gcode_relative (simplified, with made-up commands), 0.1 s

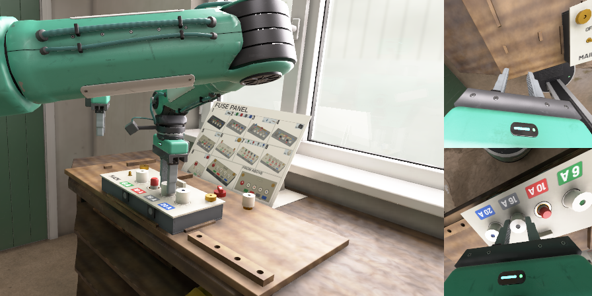R 516 -128 868, 0 0 -100, 24 97 0, 33. L 526 262 937, -1 0 -100, -50 -87 0, 40. Base. Camera 40 -778 1145, 69 69 -21, 71 -70 8

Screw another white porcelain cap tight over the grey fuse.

T1 G91 G1 X0.2 Y-0.7 Z-0.3 A-0.5 B0.0 C-12.6 S23.6
